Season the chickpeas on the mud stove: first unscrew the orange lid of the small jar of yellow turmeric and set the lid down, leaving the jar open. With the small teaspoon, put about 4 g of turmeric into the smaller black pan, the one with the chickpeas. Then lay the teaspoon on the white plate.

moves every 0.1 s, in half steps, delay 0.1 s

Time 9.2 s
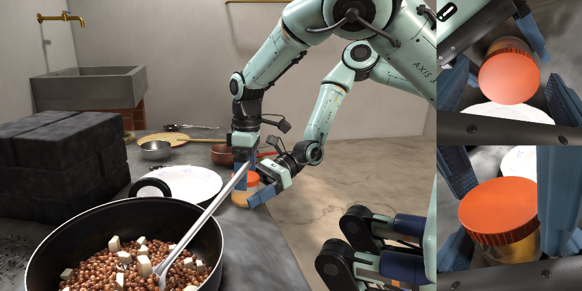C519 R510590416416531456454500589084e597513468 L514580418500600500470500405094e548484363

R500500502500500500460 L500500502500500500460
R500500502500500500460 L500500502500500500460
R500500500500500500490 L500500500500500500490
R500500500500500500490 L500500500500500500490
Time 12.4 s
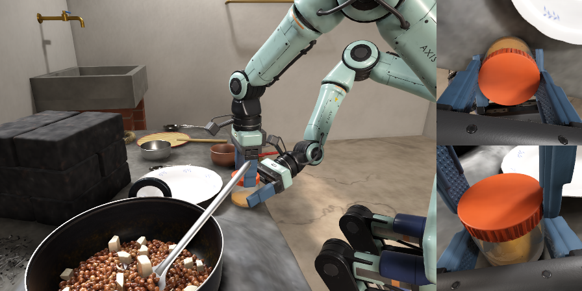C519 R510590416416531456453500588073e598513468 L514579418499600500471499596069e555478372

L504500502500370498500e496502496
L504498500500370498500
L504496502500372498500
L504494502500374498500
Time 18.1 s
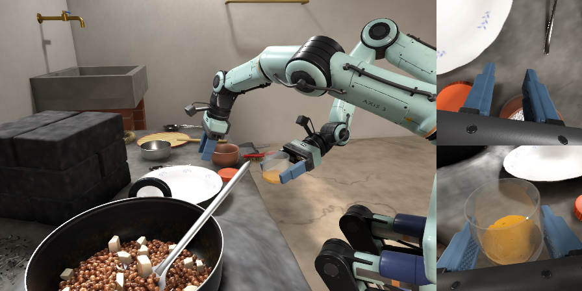C519 R532580427416531456454500589072e613498476 L483581464465593508482485597036e545511399

L414494545479556552500
L440498533484538538500
L468500518490520522500
L484500508
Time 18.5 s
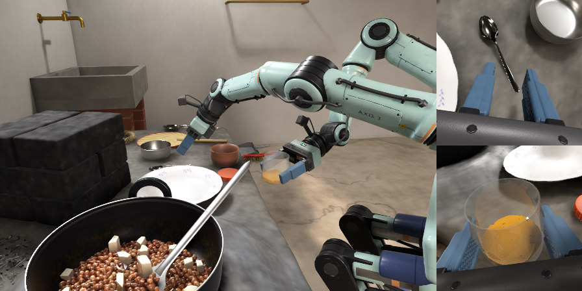C519 R532580427416531456454500589072e613498476 L467579473441579515522498597036e546520405

hold
hold
hold
hold
hold
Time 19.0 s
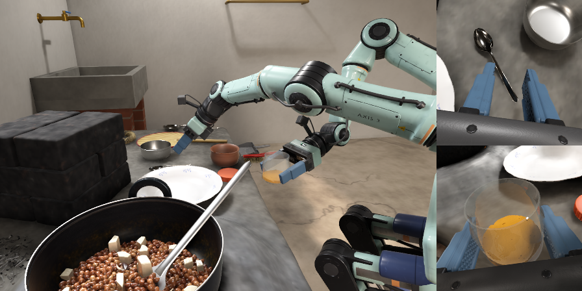C519 R532580427416531456454500589072e613498477 L465579474438577516526500597036e546522406

R502498500
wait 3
L498506500500502500500
L496516500500504498503
L492530500500506498500
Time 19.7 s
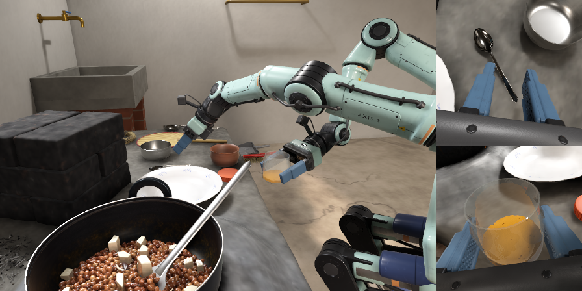C519 R532580427416531456454500589072e613498477 L465579474438577516526500597036e546522406

L488540502500508498500
L486544502500508498500
L490546502500508498500
L494540498
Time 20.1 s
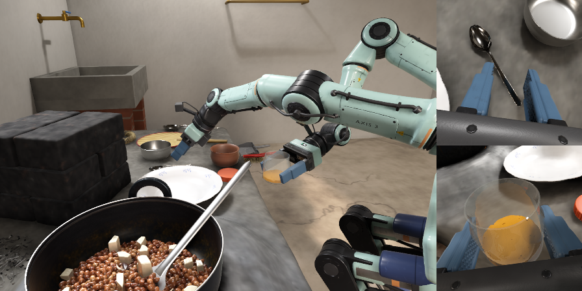C519 R532580427416531456454500589072e613498477 L463586474440577519530500595039e545527406

L498532496500500500500
L500520492500494500500
L498512488500490500496
L498506482500486500500
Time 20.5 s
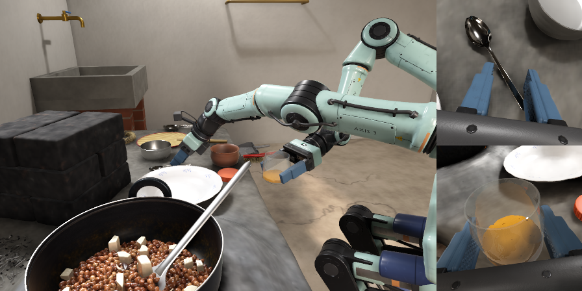C519 R532580427416531456454500589072e613498477 L462592474440578519531500595039e545531406

L500502482500484500491
L500500480500484500500
L500498480500484500491
L498500478500484500500
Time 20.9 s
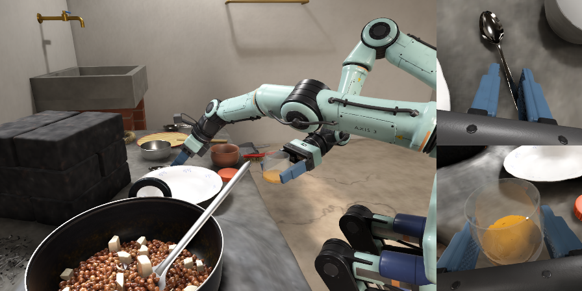C519 R532580427416531456454500589072e613498477 L462593470439578514522500598026e545531406

L500502480500486500500
L500504486500490500500
L500502490500492500500
hold
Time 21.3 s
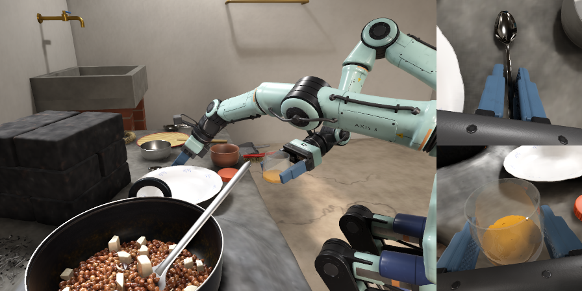C519 R532580427416531456454500589072e613498477 L462593467438578509513500599017e545529406

L500500496498498500497
hold
L500500500
hold
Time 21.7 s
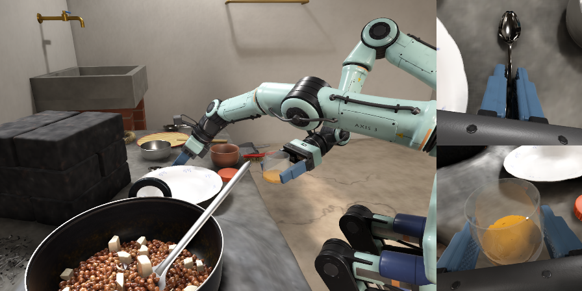C519 R532580427416531456454500589072e613498477 L462593466438578507511500599014e545529406

hold
hold
L500500500500500500486
hold
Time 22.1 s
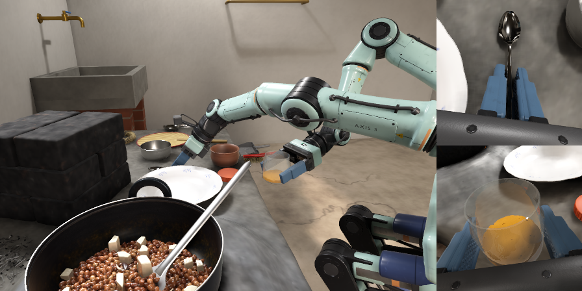C519 R532580427416531456454500589072e613498477 L462593466438578507511500599014e545530406

hold
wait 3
L500492500
L502482500
L508464494500502498500
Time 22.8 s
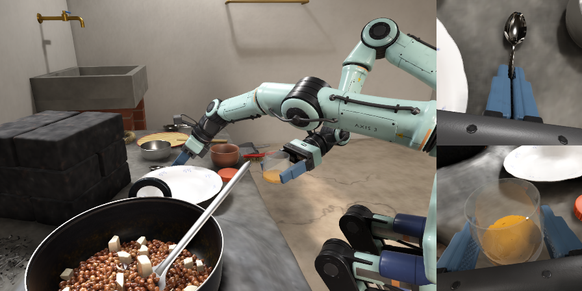C519 R532580427416531456454500589072e613498477 L462592466438578507511500599006e545530406

L516446488498504498500
L532428474496508494500e498396458
L548420461494512492500e503378448
L561416447492516488500
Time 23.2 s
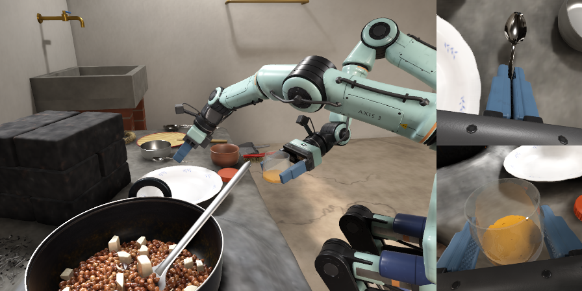C519 R532580427416531456454500589072e613498477 L465583463439579508515502599006e545519403

L571420441490518486500
L575422437490520486500
L575428437490520486500
L573432435490520486500
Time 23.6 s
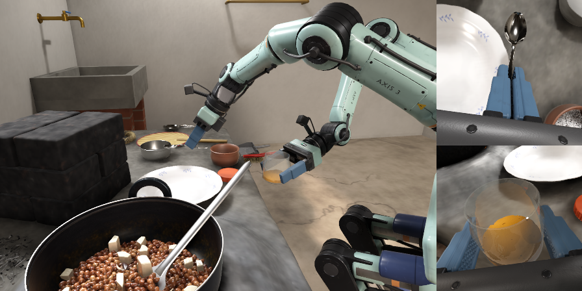C519 R532580427416531456454500589072e613498477 L478568453446584510526505596006e547496389

L573438437490520484500
L573442437490520484500
L573448437490520486500
R498498500504500500500 L573452437492522486500
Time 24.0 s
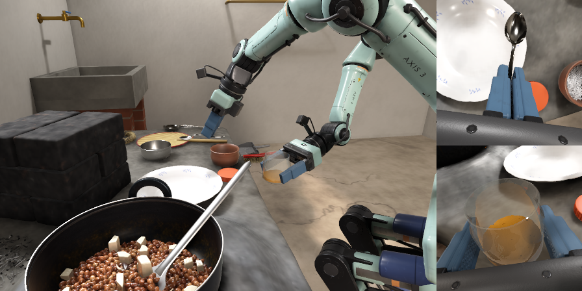C519 R532580427416531456454500589072e613498477 L491557442455588511538508592006e552482375

R494494500508498504500 L571458437492522486500
R484484500518494508500 L569464439494522486500
R476478504526490514500 L569470439494522486500
R464468504538486520500 L569474439494522486500
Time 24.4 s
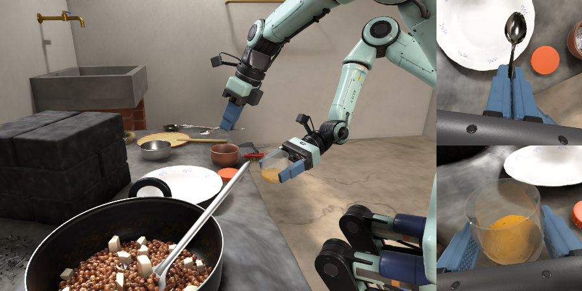C519 R530578427416531456452493587072e613497476 L504549431463592513551509586006e560473363

R458464504546484525500 L569478439494522486500
R452462505552482527500 L567484441494522486500
R452466505554482527500 L565490441496522486500
R452470505554482527500 L565496439496522486500
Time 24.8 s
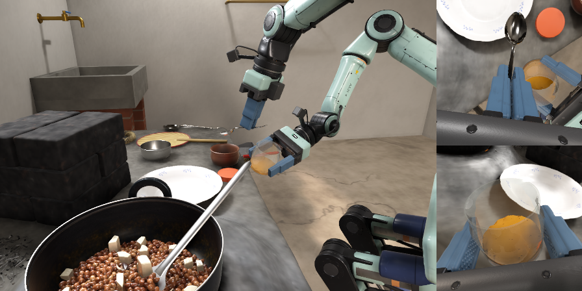C519 R523572428416531456447461575072e613493472 L516546420473595514563507577006e569466353

R452474505554482527500 L565502441496522486500
R452480505554480527500 L563506443496522486500
R452484505552482527500 L555512449496522488500
R456488502548482525500 L540516468494518486500
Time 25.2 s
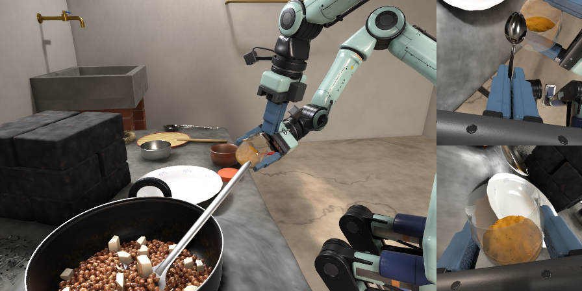C519 R514568429415532457448430550072e610492467 L527546409482597515573503568006e579463345

R464492502542486522500 L522520488492514486500
R472496502532488516500 L500524510488508486500
R482498502520494512500 L486524522488504488500
R490500502510496506500 L480518526490502490500
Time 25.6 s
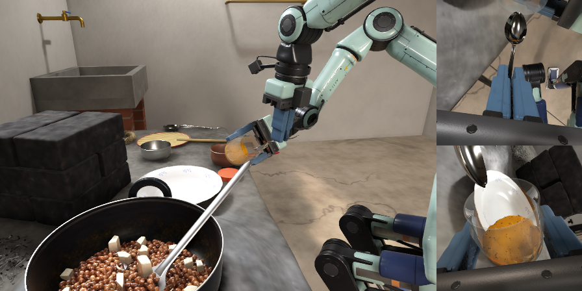C519 R508567430415531457455415526072e607492464 L531550407492599510579500561006e579463345

L482512520492500494500
R500500500 L490506512
hold
hold
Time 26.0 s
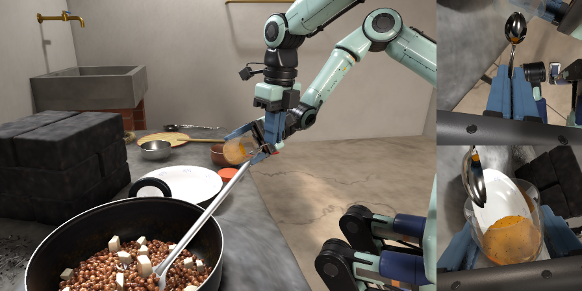C519 R507567430415531457456413523072e606493464 L528552410495600506579500561006e572465351

hold
L496502504
L490508510
L482516520498502498500
L476522528
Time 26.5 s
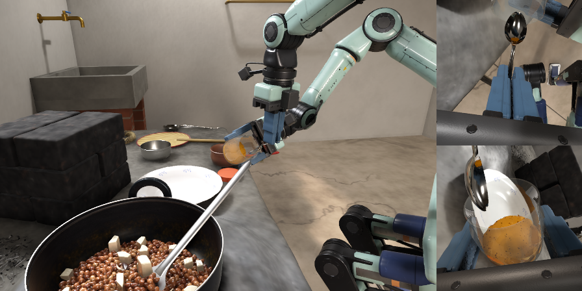C519 R507566430415531457456413523072e606493464 L528552411495600506579500561006e571466351

L474526532498502496500
L474526532
L478522526
L482518522
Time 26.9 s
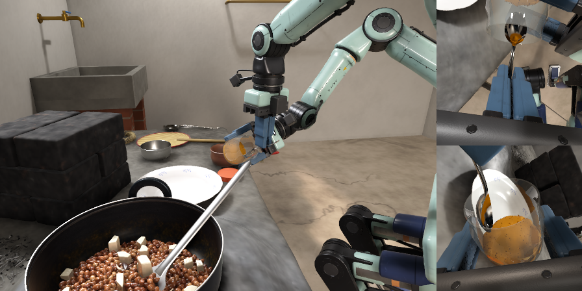C519 R507567430415531457456413523072e606493464 L523557416497600504580500560006e564469357

L486514516
L490512514
L492508508
L496506506
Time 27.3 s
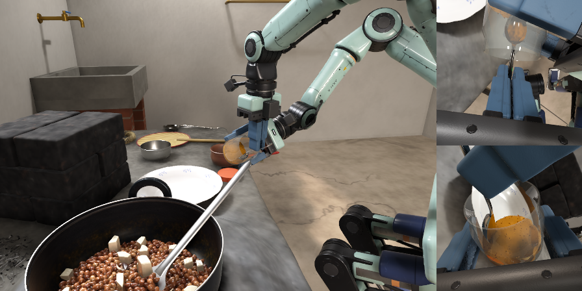C519 R507567430415531457456413523072e606493464 L520560420497600504580500560006e561472360

hold
hold
hold
hold
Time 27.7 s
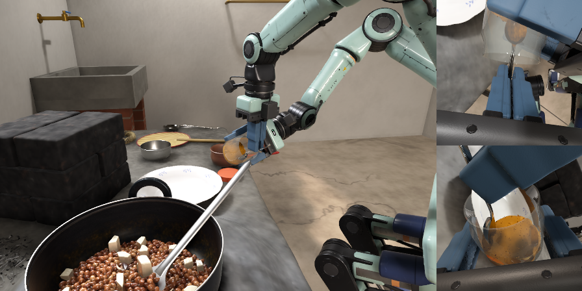C519 R507567430415531457456413523072e606493464 L520560421497600504580499560006e560472361

hold
hold
hold
hold
L500500500
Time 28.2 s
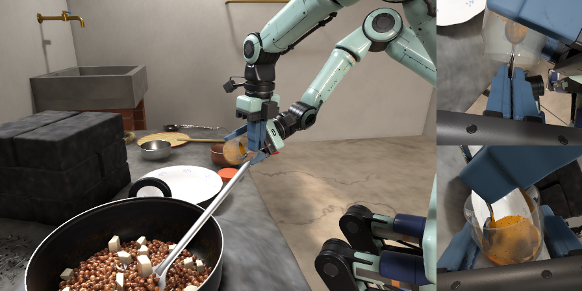C519 R507567430415531457456413523072e606493464 L520560421497600504580500560006e560472361

hold
L502500498502500502500
L504500496506500504500
L504500496512500510500
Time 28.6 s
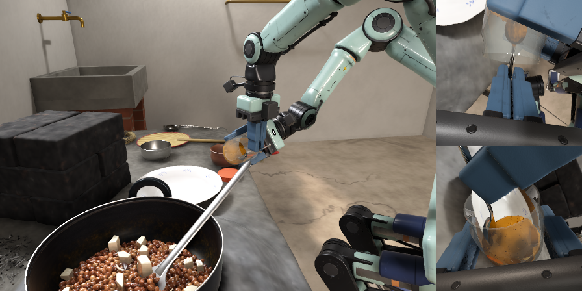C519 R507567430415531457456413523072e606493464 L520560420497600505580500560006e560472361

L504500496518500514500
L502502496524500520500
L500504498530500524500
L498504500532500526500
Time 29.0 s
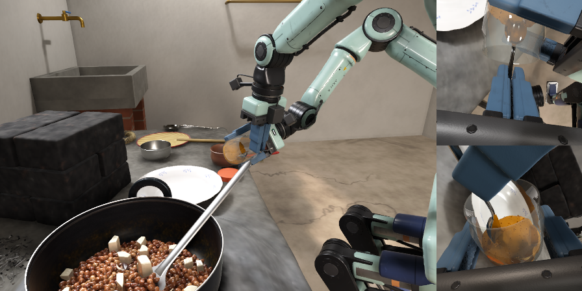C519 R507566430415531457456413523072e606493464 L521561420487598517580500560006e565469356

L498504502534500526500
L496504502534500526500
L496502504534500526500
L498502502528500522500
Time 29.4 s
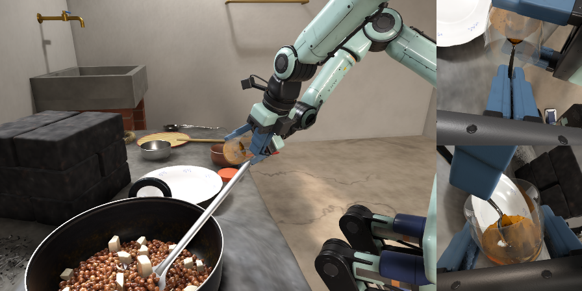C519 R507567430415531457456413523072e606493464 L520561420472589537580500560006e571465350

L500500500522500518500
L504498496516500512500
L506496492512498508500e528486510
L510498488e534486522
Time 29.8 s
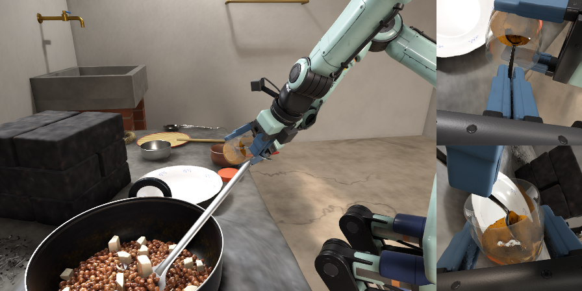C519 R507567430415531457456413523072e606493464 L520561420464580548580500560006e575464348

L514506484502500504500e536482534
L522508476e536484524
L526504470498502498500e534488504
L528494466e536490484
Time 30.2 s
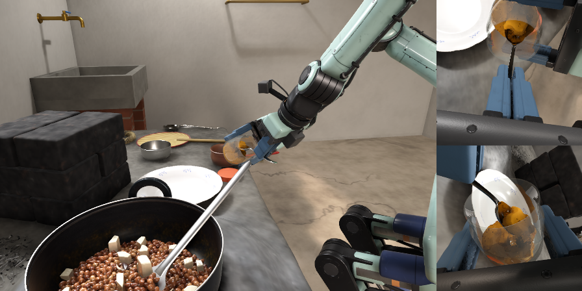C519 R507567430415531457456413523072e606493464 L523562416462578549580501561006e581461352

L528490464496500496500e542488486
L524490468e544488496
L518496478
L510500488
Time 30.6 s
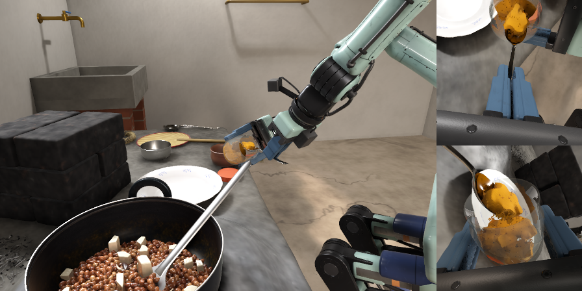C519 R507566430415531457456413523072e606493464 L528560411463580548580500560006e588459350

L504500494
hold
hold
hold
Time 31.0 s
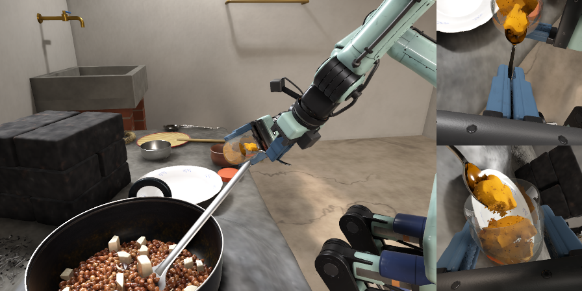C519 R507567430415531457456413523072e606493464 L529560409463580548580500560006e590459350

hold
hold
L504498496
L510496488502500502500
L518490476504500502500
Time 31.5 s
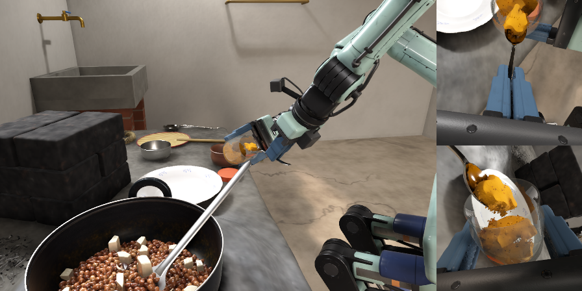C519 R507567430415531457456413523072e606493464 L529560409463580548580500560006e590458350

L522486464506498504500
L511472450504492504500
L497460440502484502500
L471448426500474498500
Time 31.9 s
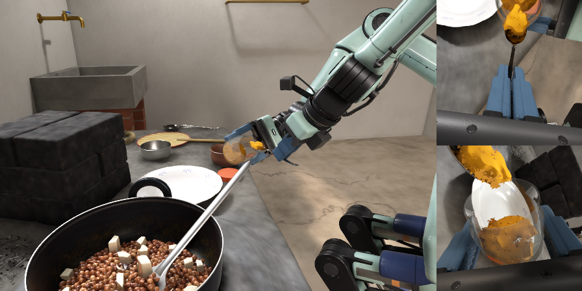C519 R507567430415531457456413523072e606493464 L532557404461577550579500561006e598458346

L451442419498466496500
L431440411496460496500
L419444409496454496500
L409458405496450498500
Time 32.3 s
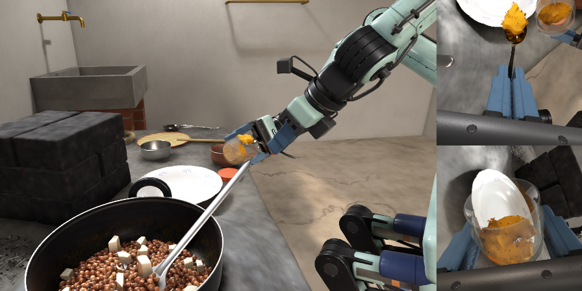C519 R507567430415531457456413523072e606493464 L524547390454578541566500575006e611456357

R500500500498502498500 L403472403498450498500
R500502496490504496500 L401492403498450500500
R502506490480506490500 L399506403500450502500
R504510484468510484500 L401526407500450506500
